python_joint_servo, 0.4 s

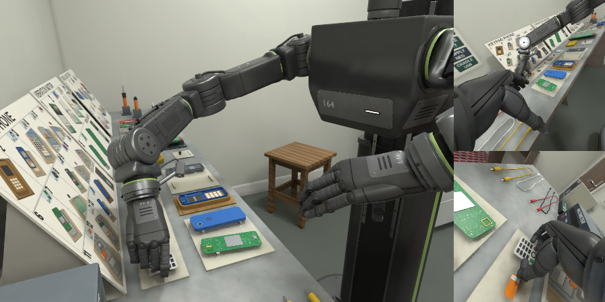R joints 74 13 -87 55 105 -53 -48, 600 23 5, 0 0 -100, 17 99 0, 23, tips 13 14 90, 14 62 91, 5 37 61, -8 33 55, -18 33 49. L joints 116 88 -126 131 111 -33 -7, 389 201 135, -9 -41 -91, -76 62 -21, 81, tips 13 10 103, 18 -89 104, 3 -90 105, -11 -90 102, -24 -88 86. Torso joints 659. Base. Camera 704 434 353, -47 -81 -34, -86 51 -3
right.servo_j([1.297, 0.227, -1.515, 0.968, 1.829, -0.927, -0.843])
right.gripper.move(0.023)
right.move_thumb(0.013, 0.014, 0.090)
right.move_index(0.014, 0.062, 0.091)
right.move_middle(0.005, 0.037, 0.061)
right.move_ring(-0.008, 0.033, 0.055)
right.move_little(-0.018, 0.033, 0.049)
left.servo_j([2.030, 1.543, -2.198, 2.293, 1.936, -0.583, -0.116])
left.gripper.move(0.081)
left.move_thumb(0.013, 0.010, 0.103)
left.move_index(0.018, -0.089, 0.104)
left.move_middle(0.003, -0.090, 0.105)
left.move_ring(-0.011, -0.090, 0.102)
left.move_little(-0.024, -0.088, 0.086)
torso.move(0.659)
base.move(0.000, 0.000, 0.000)

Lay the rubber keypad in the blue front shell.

right.servo_j([1.331, 0.243, -1.535, 1.001, 1.848, -0.930, -0.818])
right.gripper.move(0.019)
right.move_thumb(0.013, 0.017, 0.090)
right.move_index(0.014, 0.060, 0.091)
right.move_middle(0.005, 0.037, 0.058)
right.move_ring(-0.008, 0.033, 0.052)
right.move_little(-0.018, 0.033, 0.047)
